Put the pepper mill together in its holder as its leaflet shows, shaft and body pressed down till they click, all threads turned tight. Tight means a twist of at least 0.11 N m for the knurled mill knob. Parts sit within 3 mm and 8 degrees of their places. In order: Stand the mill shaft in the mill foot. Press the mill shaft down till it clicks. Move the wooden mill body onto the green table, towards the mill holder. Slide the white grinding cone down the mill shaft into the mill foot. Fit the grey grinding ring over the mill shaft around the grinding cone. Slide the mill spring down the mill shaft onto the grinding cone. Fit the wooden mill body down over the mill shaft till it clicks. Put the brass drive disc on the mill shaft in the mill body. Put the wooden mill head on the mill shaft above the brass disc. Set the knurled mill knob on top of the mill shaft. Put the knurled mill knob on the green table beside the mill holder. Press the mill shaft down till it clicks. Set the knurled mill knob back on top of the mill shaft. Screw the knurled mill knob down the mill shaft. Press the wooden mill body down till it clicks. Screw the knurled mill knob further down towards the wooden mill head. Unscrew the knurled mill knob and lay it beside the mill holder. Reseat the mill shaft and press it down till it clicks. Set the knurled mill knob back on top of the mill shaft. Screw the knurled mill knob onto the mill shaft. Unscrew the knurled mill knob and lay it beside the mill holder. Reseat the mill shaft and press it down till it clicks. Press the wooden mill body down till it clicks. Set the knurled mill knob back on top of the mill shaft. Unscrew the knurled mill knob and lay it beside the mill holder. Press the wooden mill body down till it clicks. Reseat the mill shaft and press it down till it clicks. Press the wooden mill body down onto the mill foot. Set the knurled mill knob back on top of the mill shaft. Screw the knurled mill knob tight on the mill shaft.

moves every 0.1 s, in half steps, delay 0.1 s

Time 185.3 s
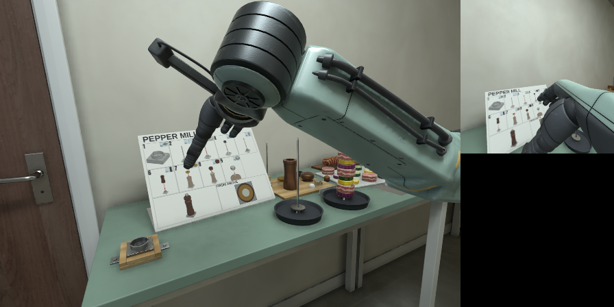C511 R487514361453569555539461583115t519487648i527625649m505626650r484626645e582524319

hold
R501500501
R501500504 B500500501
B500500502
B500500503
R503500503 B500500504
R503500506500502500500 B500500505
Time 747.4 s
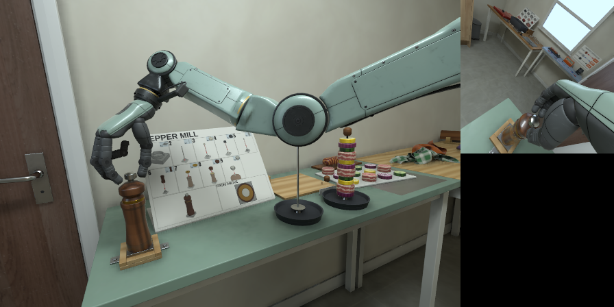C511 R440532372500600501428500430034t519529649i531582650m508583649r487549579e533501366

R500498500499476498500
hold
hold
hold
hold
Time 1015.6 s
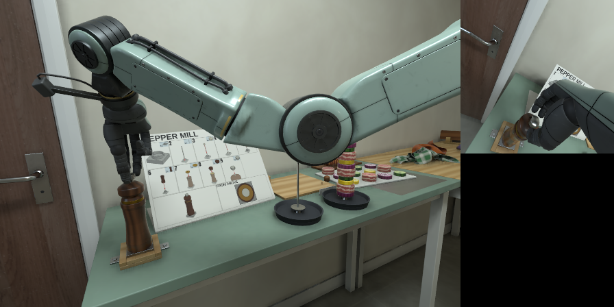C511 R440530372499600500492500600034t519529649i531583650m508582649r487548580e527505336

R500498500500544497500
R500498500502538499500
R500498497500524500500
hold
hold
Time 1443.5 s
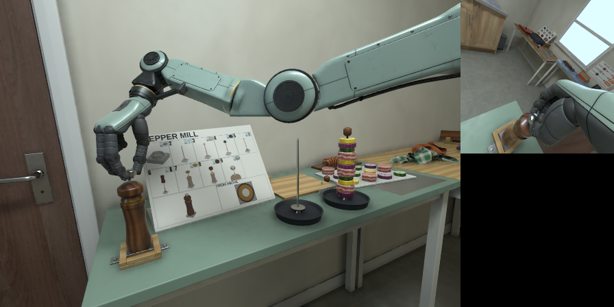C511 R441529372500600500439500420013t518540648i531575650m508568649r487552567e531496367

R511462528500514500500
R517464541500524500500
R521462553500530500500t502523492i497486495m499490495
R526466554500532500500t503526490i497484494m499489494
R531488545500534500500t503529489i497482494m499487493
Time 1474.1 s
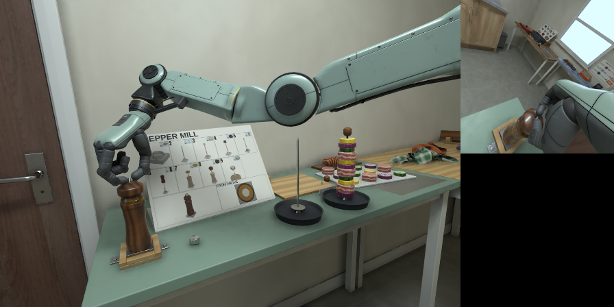C511 R440537372500600500440500420003t522540629i524572630m508552589r487548580e532497366

R500502500i499503501
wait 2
Rt500502500i500500501
Rt500505500i501496501
Rt500505500
Rt500504500i500495500
Rt500503500i500495500
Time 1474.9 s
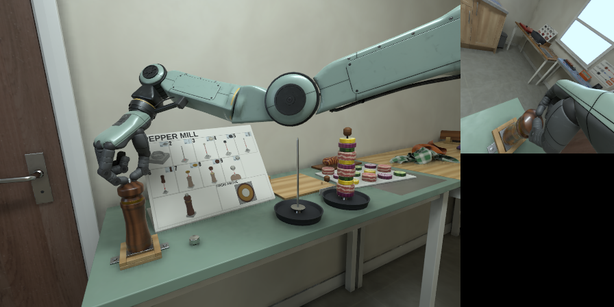C511 R440537372500600500440500420000t523545629i525569631m508552589r487548580e532497366

Rt500499500i499500500
Rt500501498i500499499m500500499r500500499
Rt500502498i500498499m500500496r500500496
hold
Rt500503499m500500496r500500496
Rm500500496r500500497
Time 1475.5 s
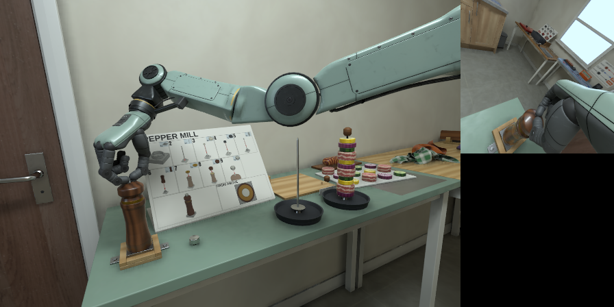C511 R440537372500600500440500420000t522545628i525567630m508552586r487548576e532497366

Ri500498499m500500496r500500497
Rm500500496r500500497
Rm500500496r500501497
Rr500501497
Rm500501498r500501498
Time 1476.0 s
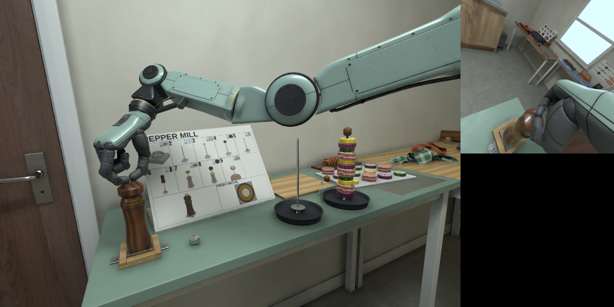C511 R440537372500600500440500420000t522546628i525567630m508553579r487549571e532497366

hold
Rt501504499i501497499r500501499
Rt501507497i501494497
R500500500t502509496i502492496m500500499r500501499
R500498500i501491496r500501499
Rm500500498
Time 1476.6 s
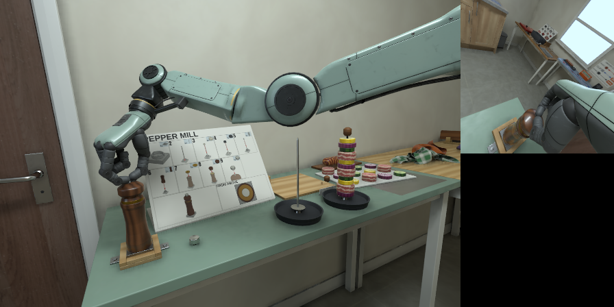C511 R440537372500600500440500420000t523547628i525566630m508553577r487551569e532497366

R500496500r500501499
R500494500i502491495
R500492500r500500499
R500494500
R500494500
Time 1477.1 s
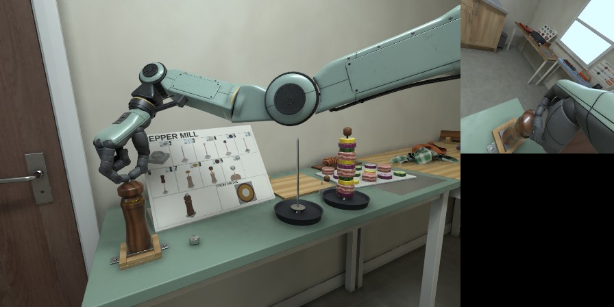C511 R440536372500600500440500420000t523547628i525566630m508554576r487552568e532497367

hold
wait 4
R500502500
R500504500
R502506499
R502506499
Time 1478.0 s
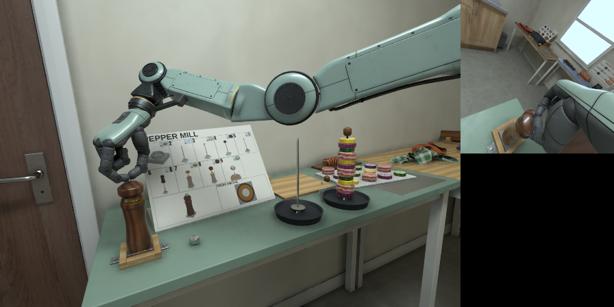C511 R440536372500600500440500420000t523547628i525566630m508554576r487552567e532497366

R500504500
R501502502
R501504502
hold
hold
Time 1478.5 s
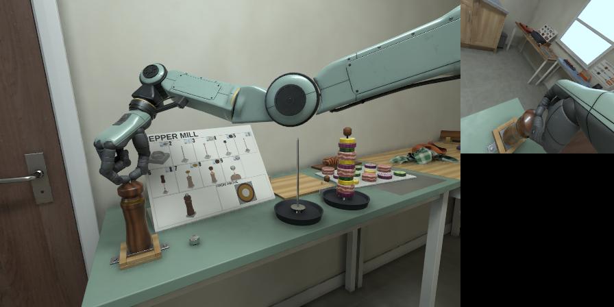C511 R440537372500600500440500420000t523547628i525566630m508554576r487552567e532498367

hold
Rt501504498i501495497
Rt499500500i500499500
Rt500499500i500501500
hold
Rt501499500i500501500
Ri500501500
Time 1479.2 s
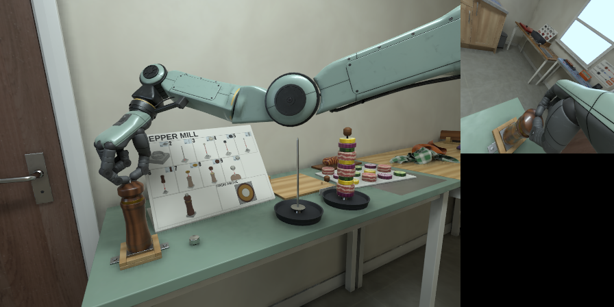C511 R440537372500600500440500420000t523545628i525567630m508554576r487552567e532498367

Rt500495500i499506500m500500501r500500501
Rt499491501i498509500m500499506r500498505
Rt499493500i498510500m500500507r500497508
Ri498507501m500500507r500497508
Rt500499500i499505501m500500507r500499507
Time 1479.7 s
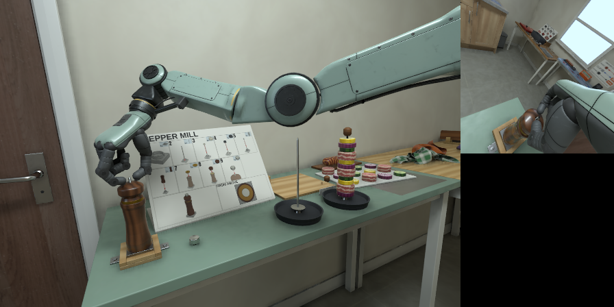C511 R440537372500600500440500420009t522537628i523578630m508553583r487548575e532498366

Ri500499501m500499506
Ri500497500
Rm500500502r500500501
Ri500499499
Rt500503499i500497499m500500499r500500499
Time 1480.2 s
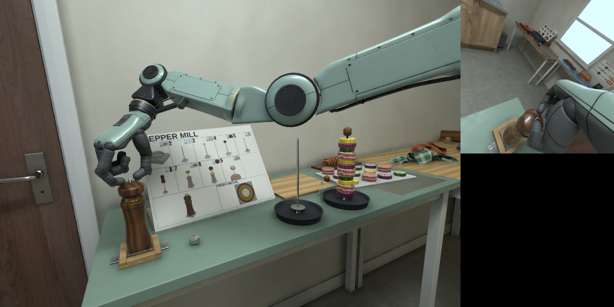C511 R440537372500600500440500420008t522537628i523576630m508552589r487548579e532498366

Rm500500497r500501497
Rt500504499i500497499m500500496r500500496
Ri500498499m500500496
Rt500498501i500501501m500500503r500499503
Rm500499504r500500504
R500498500
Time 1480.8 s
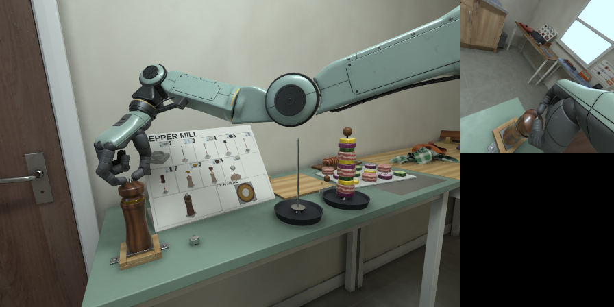C511 R440537372500600500440500420005t522539628i524574630m508552588r487548578e532498366

R500494500m500501502
R500490500
R500486500
R500484500
R500484500
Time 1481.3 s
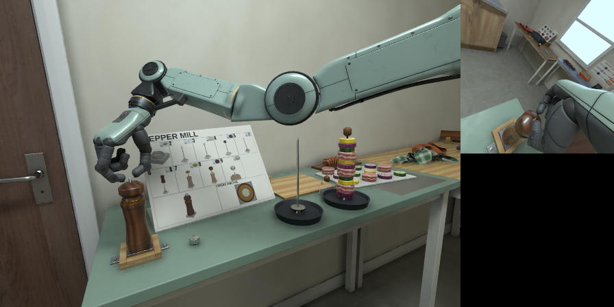C511 R440535372500600500440500420007t522538628i524575631m508553590r487549579e531496367

R500490500
R500496500
hold
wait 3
R500486500498504501500
R500476500495510504500
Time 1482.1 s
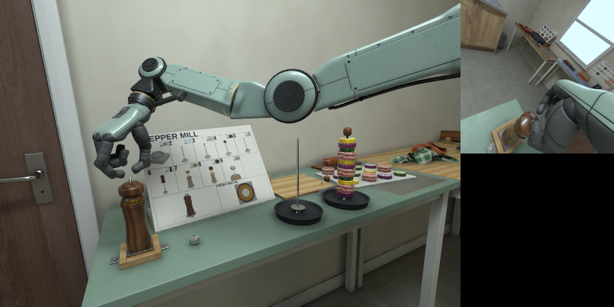C511 R440533372500600500439500421007t522538628i524575631m508553590r487549579e531496367

R501480502495518507500
R504490502494526508500
R504494502492530509500
R504496502492530509500
R504496502492532509500
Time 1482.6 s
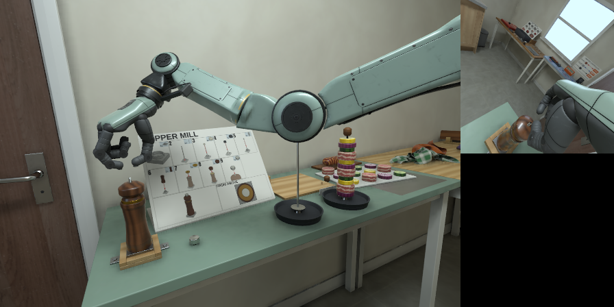C511 R440528372492600495424491436007t522538628i524575631m508553590r487549579e537510366

R504496502491532511500
R506494500492532512500
R504494499493532511500
R504496499492530509500
R503496500492530509500
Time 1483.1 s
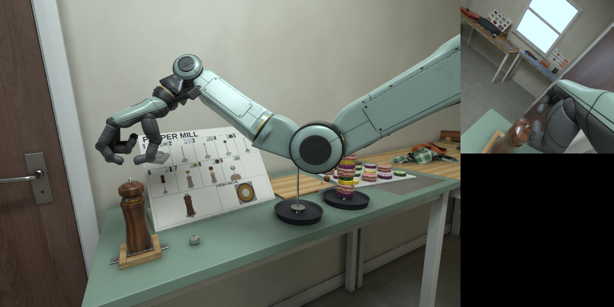C511 R441527372479598492409478464007t522538628i524575631m508553590r487549579e545525363

R503494500492532509500
R504494499493532511500
R506494500493532511500
R504494499492532512500
R503494500493528511500
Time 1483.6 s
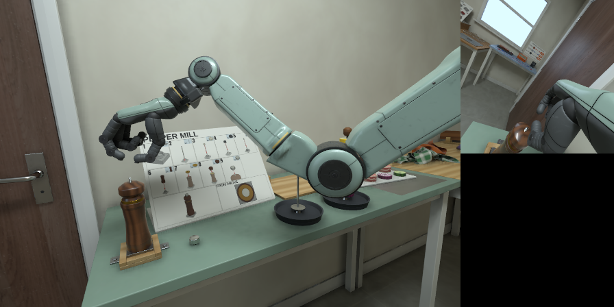C511 R441525373467594493406467495007t522538628i524575631m508553590r487549579e552535357

R503496500494524508500
R502498499495522507500
R502498499497518505500
R502498499497512503500
R500498500500508503500
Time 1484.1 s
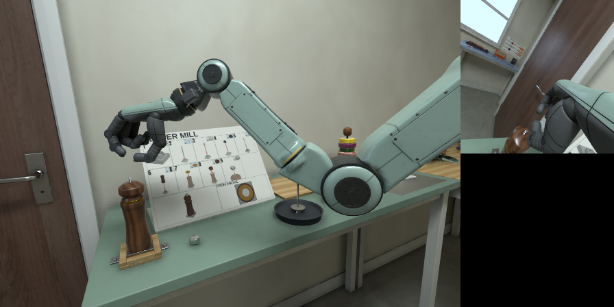C511 R442524372460591495409461515007t522538628i524575631m508553590r487549579e554539353

hold
hold
hold
Rt504502501i499503502m500500501
Rt529516502i498524510m499503520r500499508
Rt550536494i498559508m496533553r498510540
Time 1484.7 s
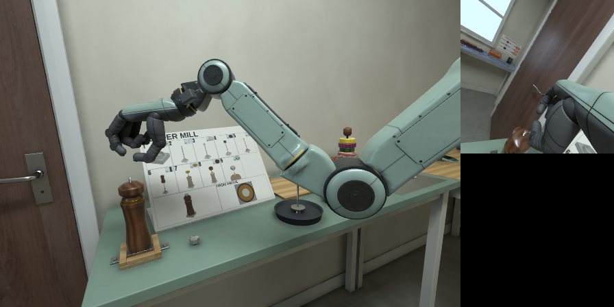C511 R441524372458591497410460519007t523538629i524576631m508553590r487549579e555540352

Rt552555478i507582489m496594552r494559563
Rt528563464i510563482m499618517r491612537
Rt500554464i510532482m502597478r493613496
Rt485535476i507511491r497570472
Rt487514491i502501500m500513488
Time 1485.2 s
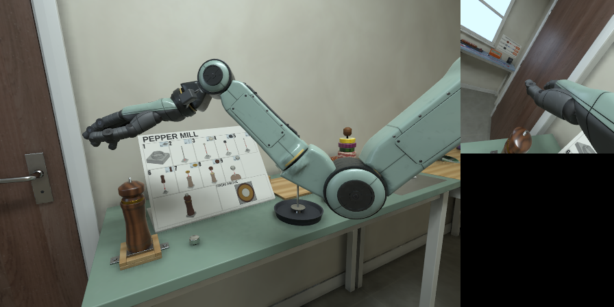C511 R441523372458591497410460519035t580616593i531664623m506675630r478661628e555540352

Rt495494506i494475520m499478516r500495504
Rt494475515i489435532m499420525r503441526
Rt482459515i491405524m501381489r507391504
Rt461452504i496423509m503403452r508392457
R500498500t454452497i501454497m502451443r506437442
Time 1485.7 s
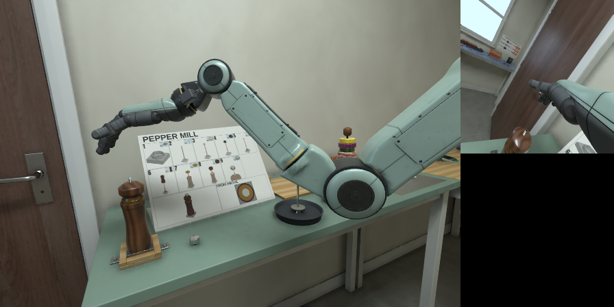C511 R441524372459591497410460519000t576604601i522607653m506601647r481611643e555540352

Rt456452496i500485497
Rt461454491i499494499r501498489
Rt464455489r500500493
R500504500t463453488i498496499m500500499r500500494
R500510500t466454488i498495499
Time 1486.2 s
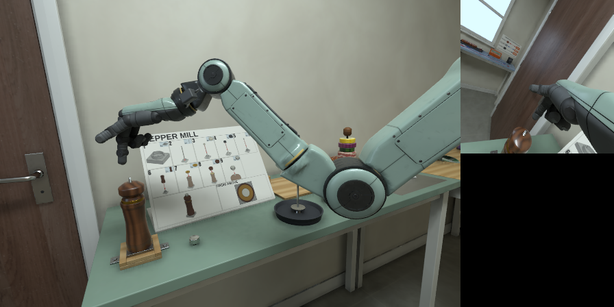C511 R441523373458591497410460519000t568601609i521569652m508552590r487548583e555540352

R502514499t466453488i497495498
R502516499t467454488i497495498
R500514500t467453489i496495498
R498510501t482450482i496496499
R500506500t486458492i497496499
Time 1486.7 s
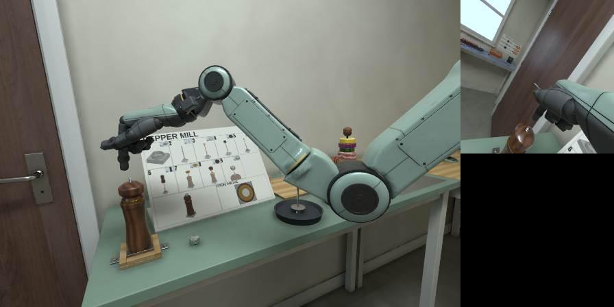C511 R442527372459591497410460519000t547595604i522567651m508552590r487548580e556542351

Rt493487497i496498499
Rt496497498i497499499
R500500500t497498499i498495498
Rt498499500i499495499
Rt497499500i499497499
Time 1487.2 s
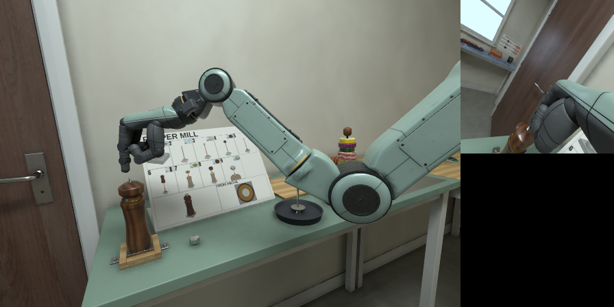C511 R442528372458591497410460519000t532553596i522564650m508552590r487548580e557542351

Ri499497499
Rt499500500i499498499
hold
hold
R501504502
R501508502
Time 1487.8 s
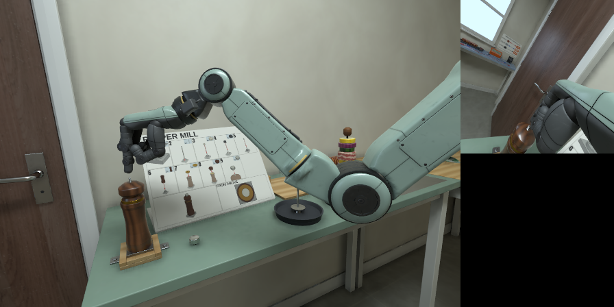C511 R442528372458591497410460519000t530552597i523556649m508552590r487548580e557542351

R500510500
R500510500
R502508499
R500504500
R500504500
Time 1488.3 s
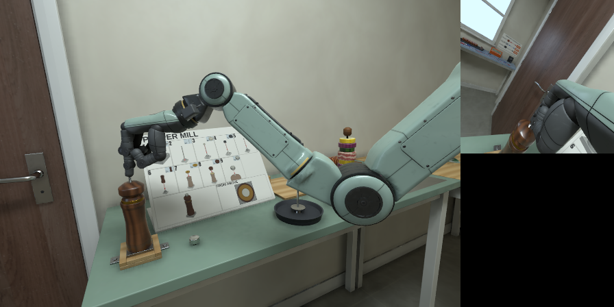C511 R442530372459591497410460519000t530552597i523556649m508552590r487548580e558543351

R498506501i499502501
R498510501
R498512501499500498500
R498514501t498501499
R497518500i499499500
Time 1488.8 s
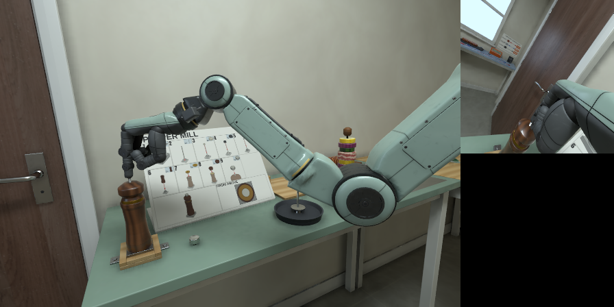C511 R442531373458591496410460519000t530552597i523559649m508552590r487548580e558543351

R497522500i500499500
R497524500t499500500
R497526500i500499500
R496528501
hold
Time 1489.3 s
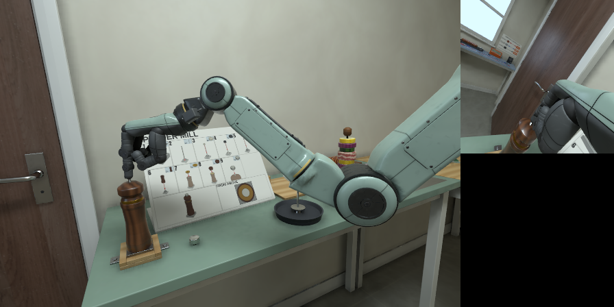C511 R442531372457590496411459519000t527553596i523558649m508552590r487548580e559544351

hold
Ri500499500
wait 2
R497524500
R498520501i500498499
R497516503
R497512500i501497499
R500508500i500501500
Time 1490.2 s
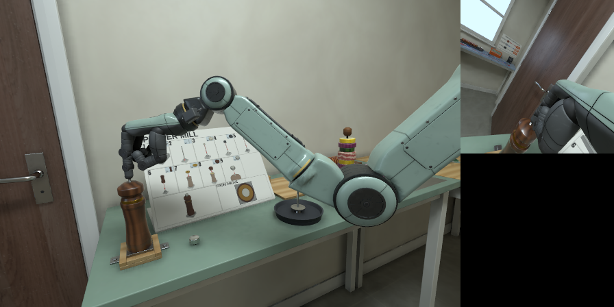C511 R441531373458591496411459519000t527553596i523558649m508552590r487548580e558543351

R500504500i500501500
R500502500i499500500
R500498500i499503501
R500494500i500502501
R500492500i500499500
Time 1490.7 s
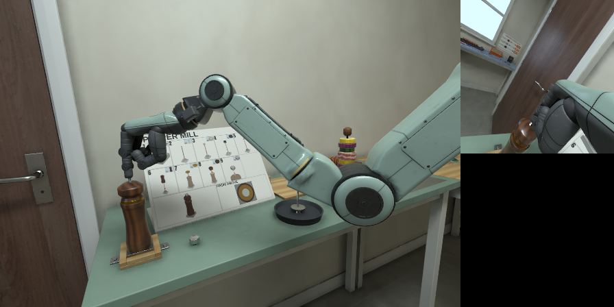C511 R442531373459591496410460519000t527553596i523559649m508552590r487548580e558543351

R500488500i501496499
R500488500i500497499
R500492500
R500494500
hold
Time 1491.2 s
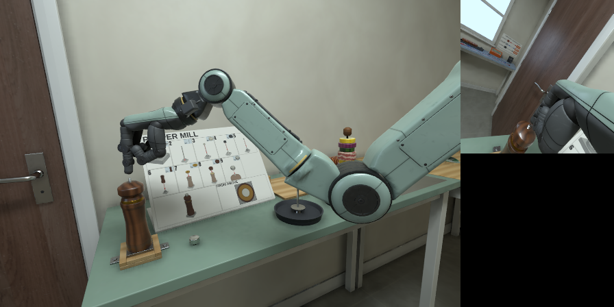C511 R442528373459591496410460519000t527553596i523557649m508552590r487548580e557542351

hold
hold
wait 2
R506482500
R513466502
R522464505
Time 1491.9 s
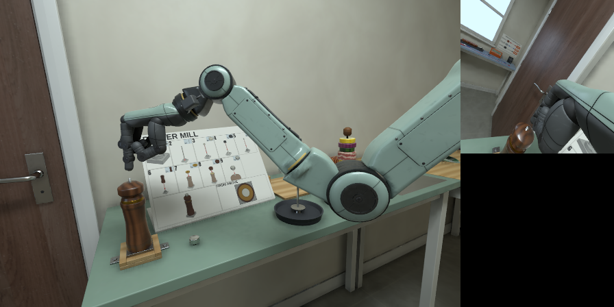C511 R443524373459591496410460519000t527553597i523557649m508552590r487548580e556541352

R531472505
R528480505
R520488504
R510494502500500500500
hold
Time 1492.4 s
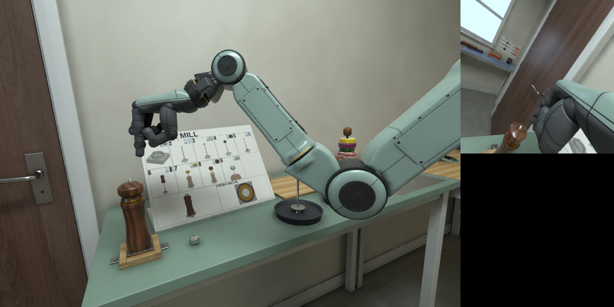C511 R449519374458591496410460519000t527553597i523557649m508552590r487548580e557541353

hold
Ri500501501
Rt500502506i499509503m500500505
Rt498491534i499531505m499503523
Rt494463551i502549504m498528549
Rt493441542i505555498m500564552
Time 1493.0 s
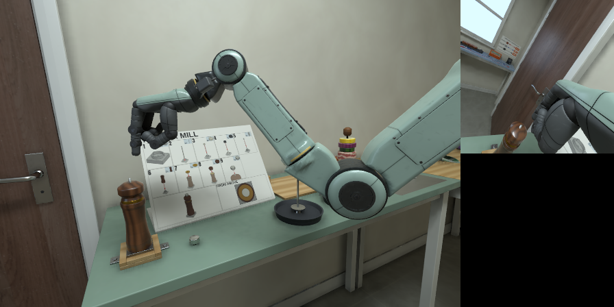C511 R449519374459591496410460519007t525545629i522586654m507556616r487548580e557541354

Rt495444518i506537496m501561534
R500500500t498469502i506521495m502541510
Rt500487498i504508498m501519500
Rt500495499m501511500
Rt500496499
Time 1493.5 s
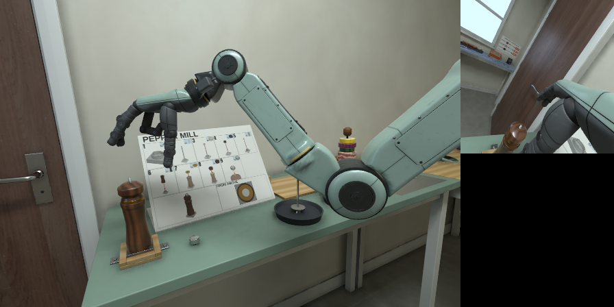C511 R449519374459591496410460519115t520489648i530626649m508623650r487548580e557541354

hold
Rt500506501i500498500m500499500
R501502502496504501500t500510501i500495501m500495500
R504504502490508503500t500513501i500493501m500491500
R507504502485514507500t499511500i500491500m500489500
R508506503481518508500t499511500i500490500m500489500
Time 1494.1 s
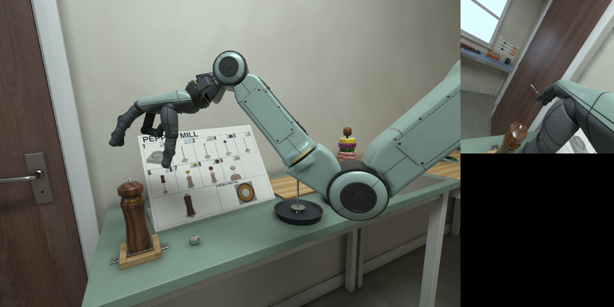C511 R449520374457590494412459525102t520498649i530619650m508619650r487548580e559543353

R510512502478520508500t500506500i500490500m500489500
R510514502477522510500t500506500i500490500m500489500
R508518501475522511500i500495500m500495500
R508520501475522511500i500496500m500496500
R510526502477522510500t500504500i500499500m500499500
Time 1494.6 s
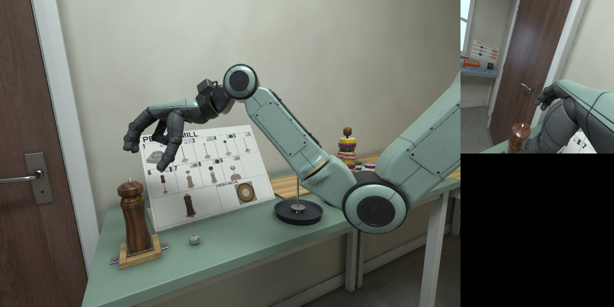C511 R451522374447584485422460548078t519508649i530605650m508605650r487548580e565548350

R510528502477522510500t500501500
R510530502477524510500i500498500
R510534502477524510500m500499500
R510538499475522511500t500499500
R510540499477522510500
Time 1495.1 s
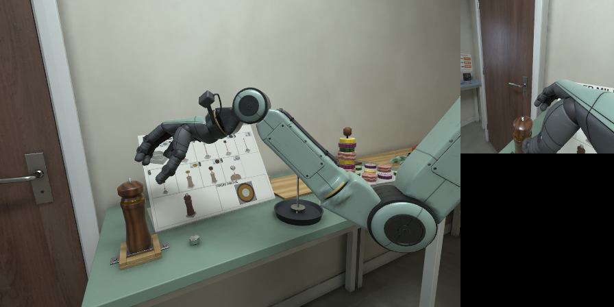C511 R453530375436574479439468573074t519510649i530603650m508604650r487548580e574555346

R511544501477522510500
R508546501477522510500
R508550501477524510500
R510552499477524510500
R510554499478522511500
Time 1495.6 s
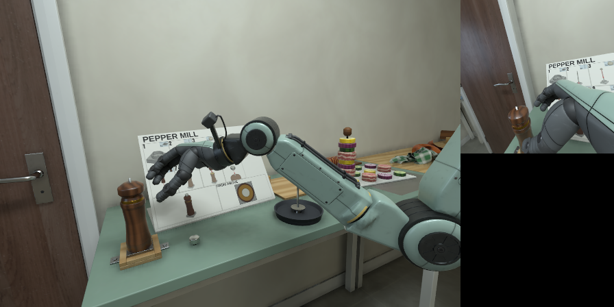C511 R456542375424562478460482590074t519510649i530603650m508603650r487548580e584560340

R507548499479518510500
R506542500482516507500
R506536500487514506500
R504528499490510503500
R502518499493506501500
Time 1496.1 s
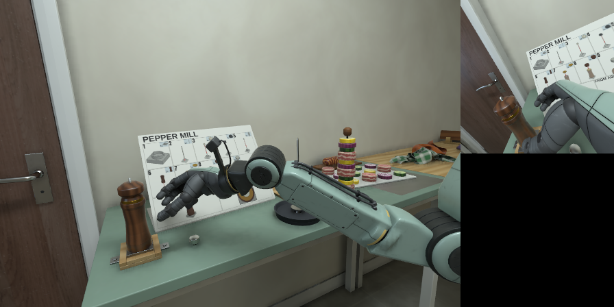C511 R458555375416551482478498598074t519510649i530603650m508603650r487548580e592563336

R500508500
R501502502500502500500
R501500502
hold
hold
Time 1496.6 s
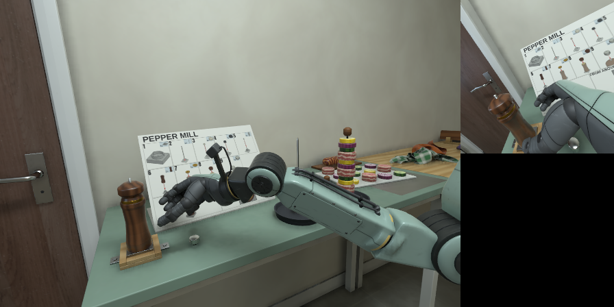C511 R458557375415550483480500598074t519510649i530603650m508603650r487548580e592564336

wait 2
R483502496t500503500i500497500m500497500
R467506492t500502500i500499500m500499500
R455510491t500508500i500497500m500496500r500500498
R451512489t500502500m500498500r500501500
R455508491t500505500i500497500m500497500r500500499
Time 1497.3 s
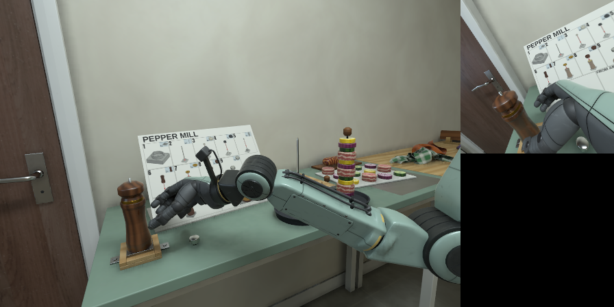C511 R450558373415550483480500598067t520514649i530600650m508600650r487548579e585561336

R465504493t500498500i500499500m500499500r500500501
R474502494
R480502496
Rt500499500
hold
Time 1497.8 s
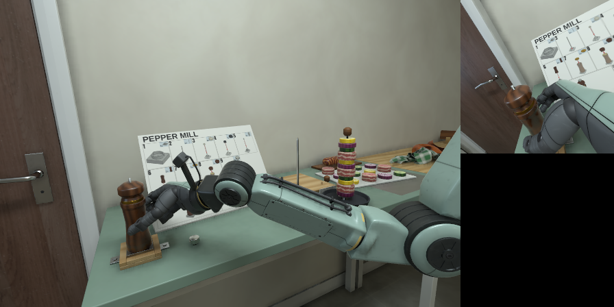C511 R442560372415550483480500598066t519514649i530599650m508599650r487548580e580559337

hold
hold
Rt500502500i500498500m500498500
Rt500505500i500495500m500495500
Rm500495500
Rt500505500i501495500m500495500
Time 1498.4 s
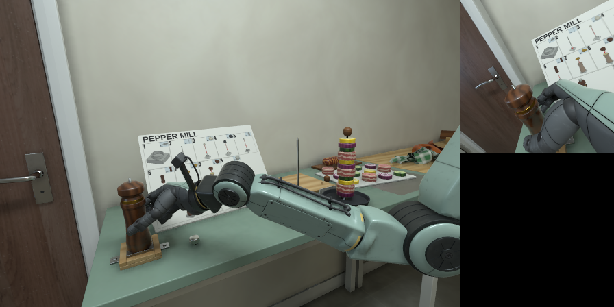C511 R442560372415550483480500598060t520516649i530596650m508595650r487548580e580559337

Rt500504500i501495500m500495500
Rt500504500i500495500m500495500
Rt500504500i500495500m500495500
Rt500504500i500495500m500495500
Rt500504500i500495500m500498500
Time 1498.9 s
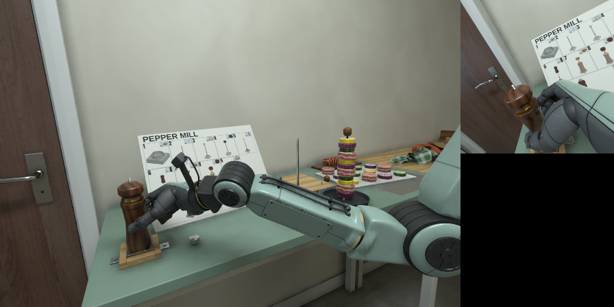C511 R442559372415550483480500598046t520523649i531588650m508588650r487548580e580559337

Rt500504500i500499500m500500499
R499500498t500504500m500501500
Rt500502499i500497499m500497499r500500499
Rr500500497
Rt500502499i499496499m500495499r500500496
hold
